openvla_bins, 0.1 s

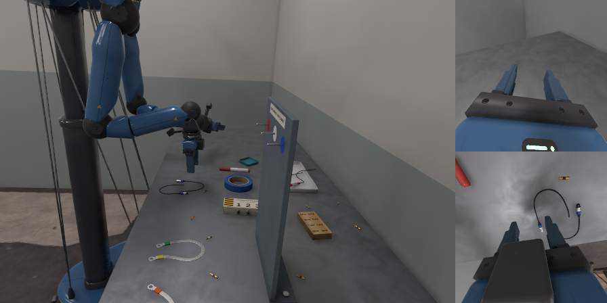R -138 57 1148, -2 91 42, -12 41 -90, 56. L -53 -138 1537, 40 0 92, 85 36 -37, 56. Base. Camera 520, 5 -94 -34

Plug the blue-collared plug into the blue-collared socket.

121 133 128 124 119 125 151 128 128 128 128 128 128 151 128 128 128
